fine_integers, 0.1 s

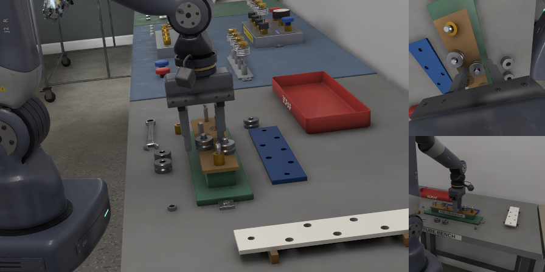R 396 27 58, 1 0 -100, -96 -27 -1, 46. Base. Camera 620 -1034 454, -19 92 -34, 98 17 -9
39616,2730,5847,-24968,18991,-60,4617,0,0,0

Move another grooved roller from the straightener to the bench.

39590,2695,5838,-24962,18991,-75,617,4,4,0
